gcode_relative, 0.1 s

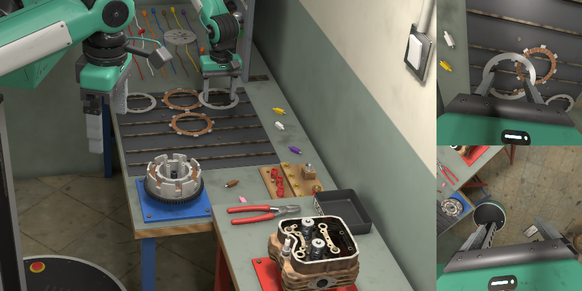R 394 -423 503, 0 0 -100, 0 -100 0, 110. L 426 419 89, 1 0 -100, -91 -41 0, 66. Base. Camera 728 -1354 1138, -14 82 -56, 98 20 5

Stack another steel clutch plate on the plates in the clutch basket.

T2 G91 G1 X-2.5 Y-23.9 Z4.6 A0.0 B0.0 C0.0 S68.6
